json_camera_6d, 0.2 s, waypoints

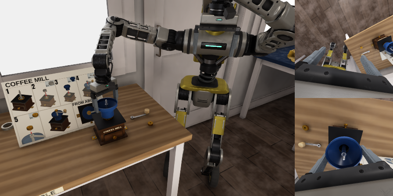R -187 31 877, 0 86 51, -67 38 -64, 99. L 227 -161 665, 0 86 50, -97 -12 20, 110. Base. Camera 637, 0 -86 -50
{"right": {"position": [-0.187, 0.031, 0.877], "rotation": [0.741, 0.340, -0.579, -0.672, 0.376, -0.639], "gripper": 0.099}, "left": {"position": [0.227, -0.161, 0.665], "rotation": [-0.238, 0.489, -0.839, -0.971, -0.122, 0.205], "gripper": 0.110}, "base": [0.000, 0.000, 0.000]}

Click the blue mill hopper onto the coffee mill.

{"right": {"position": [-0.186, 0.034, 0.879], "rotation": [0.741, 0.339, -0.579, -0.671, 0.374, -0.640], "gripper": 0.089}, "left": {"position": [0.227, -0.161, 0.665], "rotation": [-0.238, 0.489, -0.839, -0.971, -0.122, 0.205], "gripper": 0.110}, "base": [0.000, 0.000, 0.000]}
